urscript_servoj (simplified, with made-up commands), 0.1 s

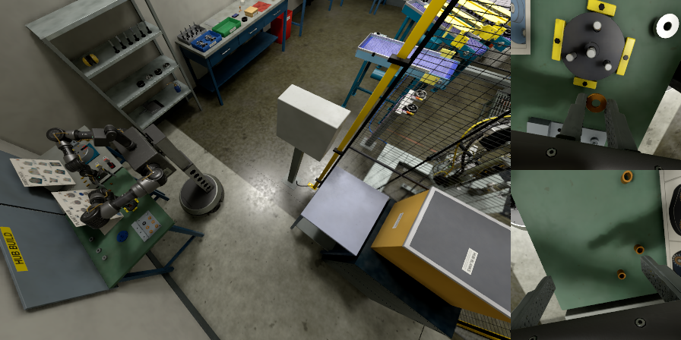R joints 115 37 -125 126 -64 6 80, 436 -270 976, 0 0 -100, 100 6 0, 110. L joints 103 6 -111 114 -67 4 111, 421 52 943, 0 0 -100, -100 -7 0, 24. Torso joints 756. Base. Camera -126 1110 2245, -25 -35 -90, -69 72 -9
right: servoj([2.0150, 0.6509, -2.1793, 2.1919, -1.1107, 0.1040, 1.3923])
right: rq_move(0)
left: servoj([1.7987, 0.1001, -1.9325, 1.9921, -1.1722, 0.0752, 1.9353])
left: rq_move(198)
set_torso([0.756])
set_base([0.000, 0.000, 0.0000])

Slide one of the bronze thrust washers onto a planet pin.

right: servoj([2.0141, 0.6522, -2.1798, 2.1913, -1.1100, 0.1033, 1.3903])
left: servoj([1.8026, -0.0237, -1.9050, 1.8240, -1.1837, 0.1393, 1.9063])
left: rq_move(224)
set_base([0.000, 0.000, 0.0001])
